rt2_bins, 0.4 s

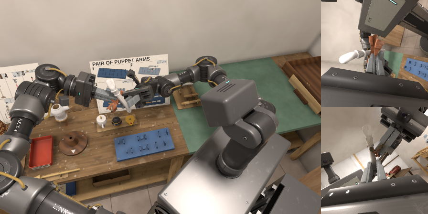R 419 16 459, -32 82 48, 72 54 -44, 14. L 450 41 484, -77 -57 -27, 16 23 -96, 2. Base. Camera 49 292 1047, 38 -47 -80, -73 -68 5

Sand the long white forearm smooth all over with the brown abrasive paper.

0 128 128 128 128 128 128 255 131 123 127 128 128 128 255 128 128 128
